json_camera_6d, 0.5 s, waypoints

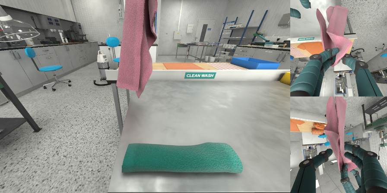R 49 -224 184, -53 -5 85, -83 21 -51, 29, tips 0 -24 145, 12 22 146, -12 22 146. L -32 -341 207, -2 42 91, -99 -11 3, 0, tips 0 8 147, 12 -6 147, -12 -6 148. Base. Head 0 30. Camera 1064, 0 -87 -50
{"right": {"position": [0.049, -0.224, 0.184], "rotation": [0.150, 0.977, 0.151, -0.835, 0.207, -0.510], "gripper": 0.029, "thumb": [0.000, -0.024, 0.145], "index": [0.012, 0.022, 0.146], "middle": [-0.012, 0.022, 0.146]}, "left": {"position": [-0.032, -0.341, 0.207], "rotation": [-0.118, 0.901, -0.418, -0.993, -0.115, 0.033], "gripper": 0.000, "thumb": [0.000, 0.008, 0.147], "index": [0.012, -0.006, 0.147], "middle": [-0.012, -0.006, 0.148]}, "base": [0.000, 0.000, 0.000], "head": [0.000, 0.524]}

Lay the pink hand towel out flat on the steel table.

{"right": {"position": [0.029, -0.244, 0.206], "rotation": [0.106, 0.989, 0.103, -0.885, 0.141, -0.443], "gripper": 0.030, "thumb": [0.000, -0.024, 0.146], "index": [0.012, 0.023, 0.147], "middle": [-0.012, 0.023, 0.147]}, "left": {"position": [-0.032, -0.342, 0.207], "rotation": [-0.117, 0.901, -0.417, -0.993, -0.114, 0.034], "gripper": 0.000, "thumb": [0.000, -0.004, 0.142], "index": [0.012, 0.001, 0.144], "middle": [-0.012, 0.005, 0.144]}, "base": [0.000, 0.000, 0.000], "head": [0.000, 0.525]}
